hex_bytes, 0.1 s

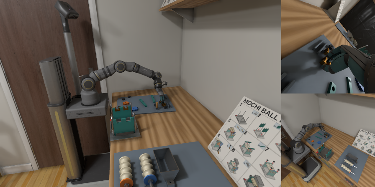R 139 550 1187, 1 100 -5, 11 -5 -99, 13, tips 13 27 104, 20 52 106, 5 52 105. Base. Camera 1391, -2 37 93, 100 5 0

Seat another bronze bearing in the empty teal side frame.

7F781D77E81C8067FEFFF800800800800800800800800800800800800
